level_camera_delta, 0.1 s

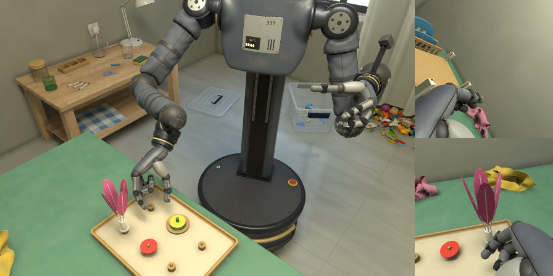R -134 623 561, 26 75 -61, -92 0 -39, 26, tips 15 19 124, 15 75 125, 7 44 74, -10 40 66, -21 39 59. L 253 360 592, -96 -4 -27, -26 -6 96, 96, tips 15 12 123, 21 -106 124, 4 -106 125, -13 -107 122, -28 -104 102. Camera 1446, 0 61 80, 100 1 0

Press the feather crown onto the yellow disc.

R459500507499500500501t500500500m500500500r500500499l500500500 L500500500
